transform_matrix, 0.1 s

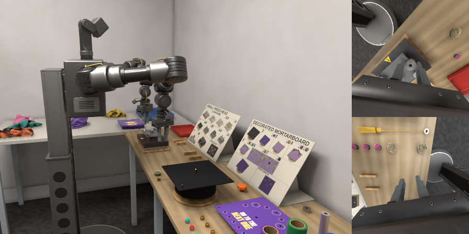R 417 -169 167, 0 0 -100, -95 -31 0, 29. L 389 263 153, 0 0 -100, 79 61 0, 29. Base. Camera 129 -1496 611, 25 94 -23, 97 -26 1
right matrix: 0.313 -0.950 0.001 0.417 -0.950 -0.313 0.002 -0.169 -0.001 -0.001 -1.000 0.167; gripper: 0.029
left matrix: -0.611 0.792 0.001 0.389 0.792 0.611 0.000 0.263 0.000 0.001 -1.000 0.153; gripper: 0.029
base: 0.000 0.000 0.000

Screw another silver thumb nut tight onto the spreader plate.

right matrix: 0.313 -0.950 0.001 0.417 -0.950 -0.313 0.002 -0.168 -0.002 -0.001 -1.000 0.167
left matrix: -0.743 0.669 0.001 0.382 0.669 0.743 0.002 0.241 0.000 0.002 -1.000 0.146; gripper: 0.020
